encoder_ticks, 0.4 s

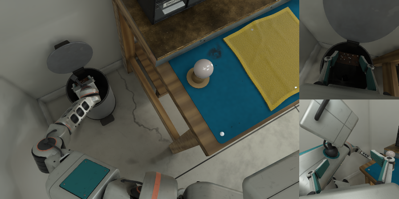R joints 92 43 -14 134 -62 72 -41, 384 -91 1090, -33 94 -7, 94 33 5, 144. L joints 52 69 -51 76 31 -47 -76, 609 762 418, 42 50 -76, 75 -66 -2, 79. Torso joints 67. Camera 281 321 1602, 27 5 -96, 28 -96 3
3098,2535,1885,3577,1346,2863,1579,144,2644,2829,1472,2918,2406,1517,1181,79,67

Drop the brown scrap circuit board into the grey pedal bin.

3137,2532,1896,3589,1347,2859,1600,144,2644,2840,1505,2938,2398,1519,1188,69,56
